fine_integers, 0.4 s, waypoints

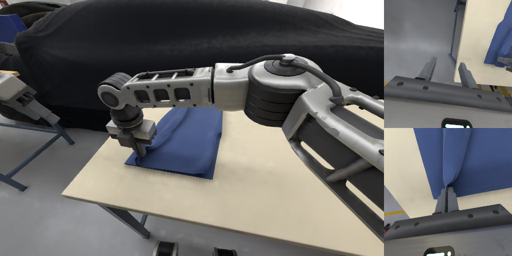R 365 194 230, 0 5 -100, -7 -100 -5, 3. L 366 431 351, 25 -5 -97, -16 -99 0, 53. Base. Head 6 43. Camera 123 8 574, 73 7 -68, 10 -100 0
36485,19444,22960,-30922,1125,-9,342,36565,43125,35085,30802,-2542,4053,5339,0,0,0,994,7502

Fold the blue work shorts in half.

36520,19331,22743,-30875,1112,-4,3072,36557,43122,35092,30803,-2541,4054,5339,0,-2,3,997,7502
